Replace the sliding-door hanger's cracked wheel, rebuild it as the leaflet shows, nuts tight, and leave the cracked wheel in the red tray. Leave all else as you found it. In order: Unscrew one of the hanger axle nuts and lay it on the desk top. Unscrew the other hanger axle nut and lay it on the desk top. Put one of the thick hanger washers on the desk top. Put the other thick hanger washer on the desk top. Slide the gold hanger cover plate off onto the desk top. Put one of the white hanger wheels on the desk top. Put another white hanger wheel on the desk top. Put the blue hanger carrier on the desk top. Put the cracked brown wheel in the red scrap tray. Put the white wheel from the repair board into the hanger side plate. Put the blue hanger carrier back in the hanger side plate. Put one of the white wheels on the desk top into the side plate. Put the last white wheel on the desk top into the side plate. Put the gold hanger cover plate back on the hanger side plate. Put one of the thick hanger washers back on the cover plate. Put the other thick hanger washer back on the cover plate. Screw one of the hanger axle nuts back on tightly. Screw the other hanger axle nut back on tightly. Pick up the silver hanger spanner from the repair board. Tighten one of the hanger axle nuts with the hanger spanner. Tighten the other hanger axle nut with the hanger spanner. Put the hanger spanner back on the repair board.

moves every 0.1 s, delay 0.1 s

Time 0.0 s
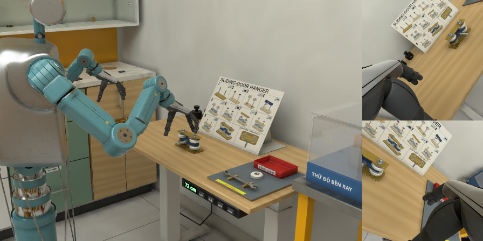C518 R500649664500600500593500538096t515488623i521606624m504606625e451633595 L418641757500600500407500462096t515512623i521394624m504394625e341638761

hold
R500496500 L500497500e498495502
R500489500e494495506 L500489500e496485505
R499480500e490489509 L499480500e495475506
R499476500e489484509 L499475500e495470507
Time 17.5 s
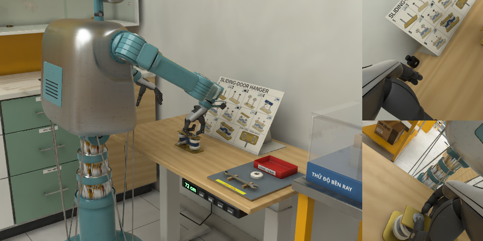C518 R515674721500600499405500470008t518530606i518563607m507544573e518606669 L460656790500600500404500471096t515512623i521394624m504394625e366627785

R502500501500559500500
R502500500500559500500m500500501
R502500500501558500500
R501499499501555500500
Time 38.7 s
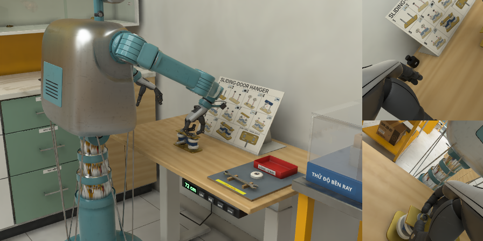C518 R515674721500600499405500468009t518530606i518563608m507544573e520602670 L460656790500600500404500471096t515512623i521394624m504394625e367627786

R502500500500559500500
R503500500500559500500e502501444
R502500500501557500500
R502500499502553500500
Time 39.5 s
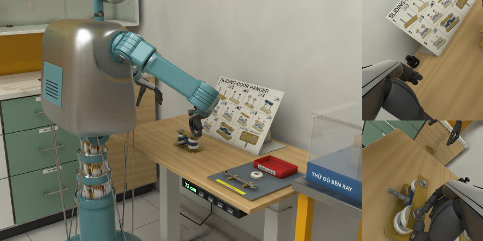C518 R516674721500600499471501596009t518530606i518564608m507544574e519606631 L460656790500600500404500471096t515512623i521394624m504394625e367627786

R501500499501549499500
R500500500501552499500i500499500
R500500499500556499500i500500501
R500499499500558498500
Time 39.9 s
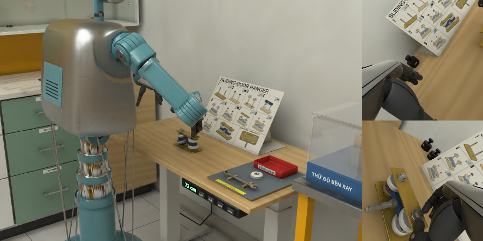C518 R516674721499600499540501592008t517530606i518563607m507544574e508618626 L460656790500600500404500471096t515512623i521394624m504394625e367627786

R499499499500559498500
R498500499500559499500
R498500499499559499500t500501501
R498499499499557499500e468516556
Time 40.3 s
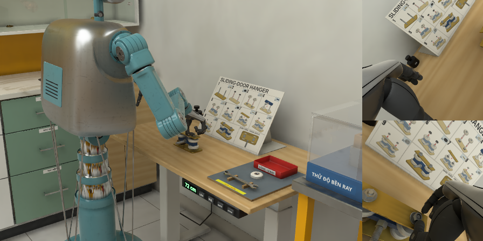C518 R516674720499600501595501530009t517530606i518563608m507544574e490634639 L460656790500600500404500471096t515512623i521394624m504394625e367627786

R497499501499538499500
R498499501499515499500
Rt502501500
hold
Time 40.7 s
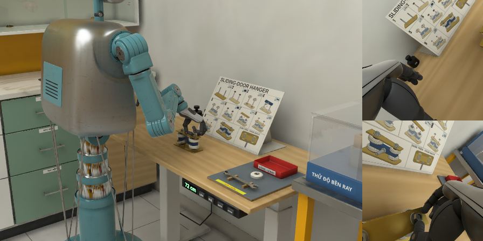C518 R516674720500600501597501476009t517530607i518563608m507544574e481638654 L460656790500600500404500471096t515512623i521394624m504394625e367627786

R500500501t502501499
R500500502
R500500503499500499500
R500500503t501502499
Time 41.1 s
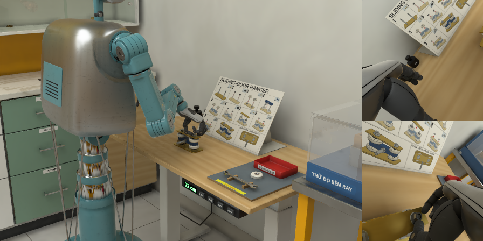C518 R516674720500600500597500476009t518530607i518563608m507544574e481638654 L460656790500600500404500471096t515512623i521394624m504394625e367627786

hold
hold
hold
Rt500501500i501494500
hold
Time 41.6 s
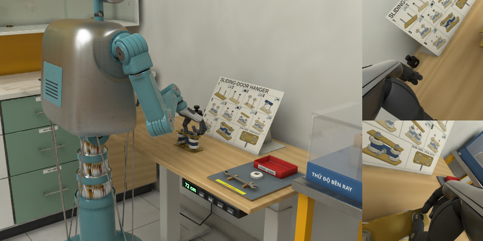C518 R515674720501600499597499476008t518530606i518563608m507544574e481638655 L460656790500600500404500471096t515512623i521394624m504394625e367627786

Rt499500500i500494499
Ri500494500
Ri501495500
Ri501495500
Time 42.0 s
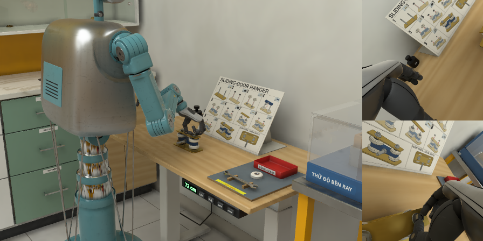C518 R516674720501600499597499475005t517530607i519556608m507544574e481638655 L460656790500600500404500471096t515512623i521394624m504394625e367627786

Rt500503499i500499498
Rt500504498i500498497m500500497
R500500500500489501500
R502500501500466501500m500500497
R503500501500449500500t500502499m500500497e530486451
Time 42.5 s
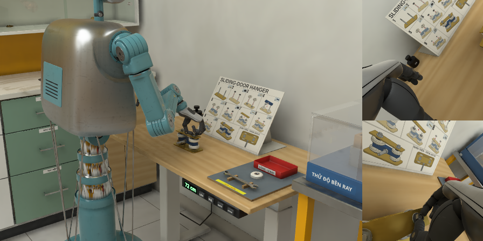C518 R515674721500600499598500481003t518532606i519555608m507544572e481638653 L460656790500600500404500471096t515512623i521394624m504394625e367627786

R502500501500442500500
R501499501500441501500m500500497
R500499502500441502500
R499500502500441502500m500500498e542460472
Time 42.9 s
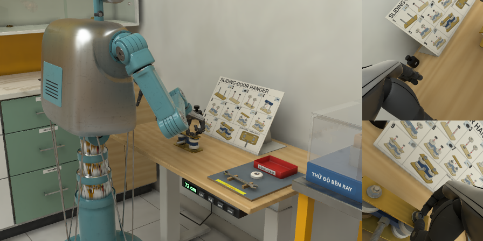C518 R516674721501600498582500557002t518533606i519556608m507544568e495630634 L460656790500600500404500471096t515512623i521394624m504394625e367627785

R499499502501444501500i500496499
R500499501501447501500t500501500
R499499501501451502500
R500499501500455502500t500502500e527472515
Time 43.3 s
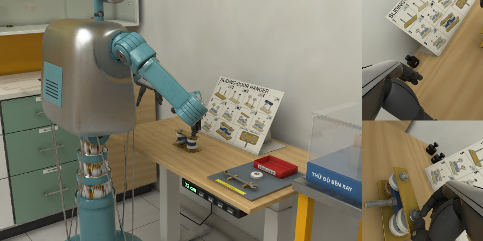C518 R516674722501600498514501599000t518534606i519553607m507544567e512614627 L460656790500600500404500471096t515512623i521394624m504394625e367627785

R499499501500456501500i500498499e525474524
R499499501500454501500t500502499i500497499
R499499501500451501500
R497499501500446501500t500502500i500498500
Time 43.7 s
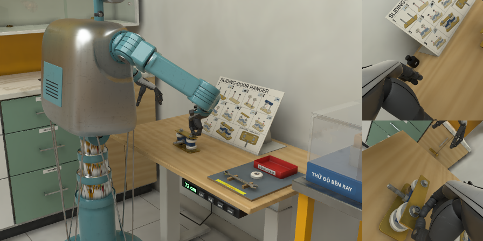C518 R516674722501600499450502587000t518535605i519551607m507544566e521604636 L460656790500600500404500471096t515512623i521394624m504394625e367627785

R497499500500456501500t500502500i500498499e504498539
R499499500500478501500i500498499
Rt500502500
hold
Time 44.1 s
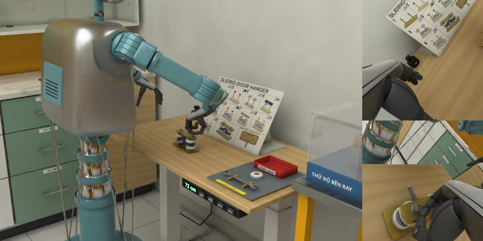C518 R516674722500600499411500545000t518537605i519550607m507544566e523604650 L460656790500600500404500471096t515512623i521394624m504394625e367627785

R500500500500500500500
hold
Rt500499500i500501500m500500501
Rt500495501i499508501m499501503
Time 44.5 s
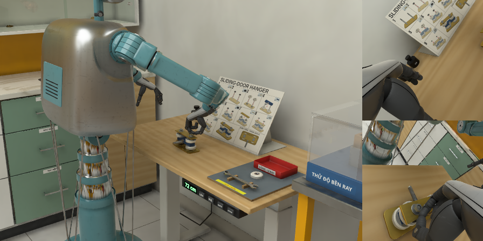C518 R516674722500600499410500545000t518538606i519550607m507544566e523604650 L460656790500600500404500471096t515512623i521394624m504394625e367627785

Rt500492502i498513501m499500505
Rt500492502i498514501m500500503
Ri499511500m500500502
Rt500498499i499506500m500500502
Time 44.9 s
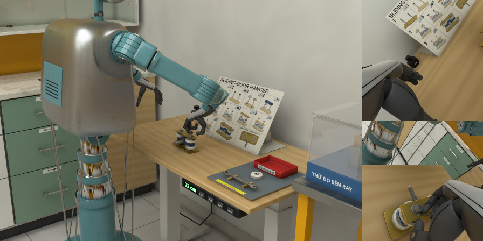C518 R515674722500600499411500545009t518530607i518563608m506544571e523604650 L460656790500600500404500471096t515512623i521394624m504394625e367627785

Ri500501500m500500504
R500499500500501500500i500499500
R500494500500512500500i500498500
R501489499500525500500
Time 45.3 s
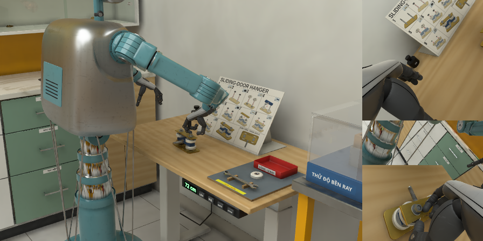C518 R515673722500600499412500547011t518529606i517566608m506544574e523604650 L460656790500600500404500471096t515512623i521394624m504394625e367627785

R501489499500534500500
R500493499501538500500
R500496499501539500500
R500497499500539500500
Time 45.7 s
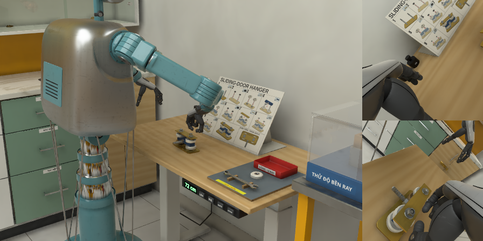C518 R516670722500600499445501584011t518529606i517565608m506544574e523602638 L460656790500600500404500471096t515512623i521394624m504394625e367627785

R500498499500539501500
R499498499501539501500
R499499500501539500500
R501499500500540499500
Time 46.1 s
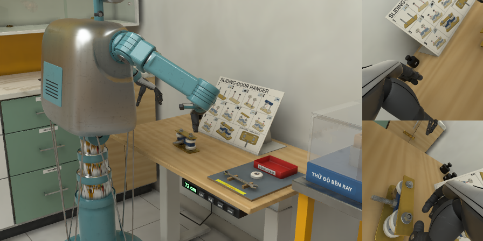C518 R516669721499600500499500600011t518529606i517565608m506544574e520602628 L460656790500600500404500471096t515512623i521394624m504394625e367627785

R501499500500540499500
R502499500500540500500
R501500500500540500500
R501501499500539499500e483525517
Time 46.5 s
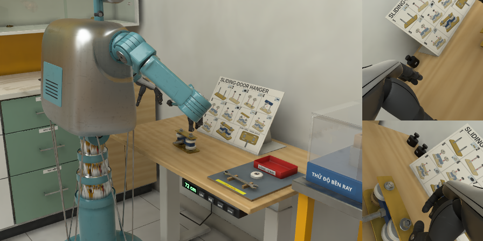C518 R516668721499600500554500584011t518529606i517565608m506544574e513612627 L460656790500600500404500471096t515512623i521394624m504394625e367627785

R501501499499527499500
R500500499499512499500
hold
hold
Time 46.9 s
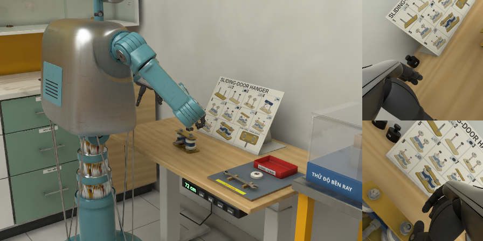C518 R516668721500600501578500563011t518529606i517565608m506544574e508619632 L460656790500600500404500471096t515512623i521394624m504394625e367627785

R496501500500484500500
R492502499499469500500
R491501497499463500500
R492500498500465501500
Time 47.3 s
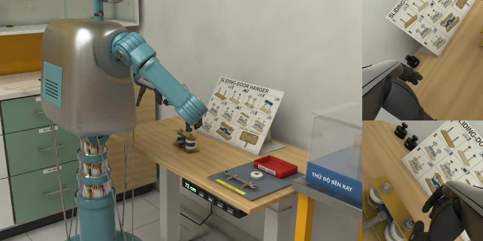C518 R514669721501600499557500582011t518529606i517565608m506544574e510616629 L460656790500600500404500471096t515512623i521394624m504394625e367627785

R495500499501478501500
hold
hold
hold
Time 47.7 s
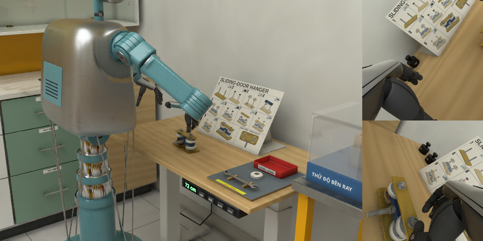C518 R512669720500600500534500594011t518529606i517565608m506544574e514610626 L460656790500600500404500471096t515512623i521394624m504394625e367627785

R501507500499500500500i500499500
R501513499t500502499i500497499m500500497
R500514499t500501500i500499500m500500499
R500510500t500503499i500497499m500500498
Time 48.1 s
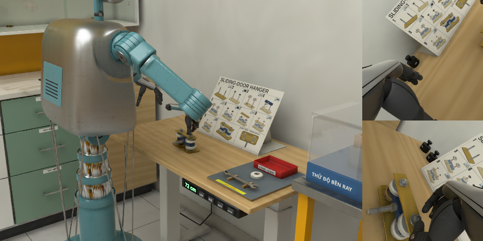C518 R512672720500600499534501594009t518530606i518564607m506544573e513611626 L460656790500600500404500471096t515512623i521394624m504394625e367627785

R500505500t500500501i500499500m500500501
Rt500502499i500498499m500500499
Rt500499501i500501501m500500502
hold
Rt500501501i500498501
Rt500504500i500495500
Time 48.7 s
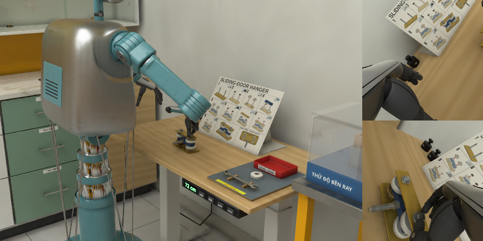C518 R512674720500600499534501594008t518531606i518563608m506543574e513612626 L460656790500600500404500471096t515512623i521394624m504394625e367627785

Rt500505500
Ri501495500
Rt500498500i501495500
Rt500499499i500499499
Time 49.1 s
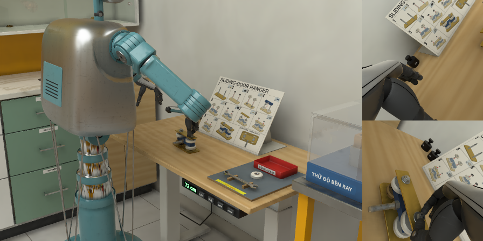C518 R512674720500600499534501594002t518534607i518559609m506544574e513612626 L460656790500600500404500471096t515512623i521394624m504394625e367627785

R500500500500504500500t500501498i500498498m500500497
R499501499500522500500
R499500499500541500500t501504499i501497499m500500497e479528512
R499500499500551500500m500500497
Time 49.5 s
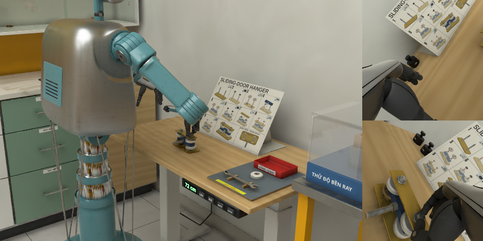C518 R512674720499600499553501585003t517533606i518558608m507544572e510615627 L460656790500600500404500471096t515512623i521394624m504394625e367627785

R499500499500550499500m500500497
R499500499500533499500t501502499m500500497
R500500500500509499500m500500497
R501500501499480499500e514486489
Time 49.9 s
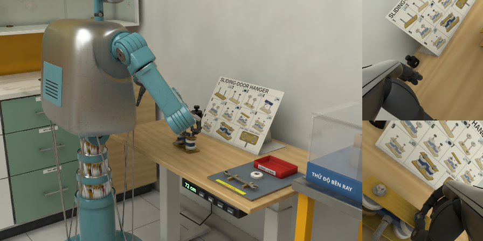C518 R512674719499600500590501543002t518534606i519558608m507544568e500627635 L460656790500600500404500471096t515512623i521394624m504394625e367627785

R501500502499459500500
R501500502500449500500
R500500502501447501500
R499500501500449501500
